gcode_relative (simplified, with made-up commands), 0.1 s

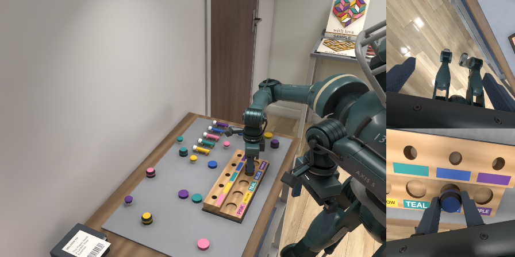R 324 -274 64, 0 0 -100, -38 -93 0, 34. L 376 153 287, 0 0 -100, 0 -100 0, 110. Base. Camera 780 639 913, -22 -80 -56, -96 28 -3

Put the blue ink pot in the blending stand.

T1 G91 G1 X-0.1 Y0.6 Z-4.6 A0.0 B0.0 C0.0 S0.4
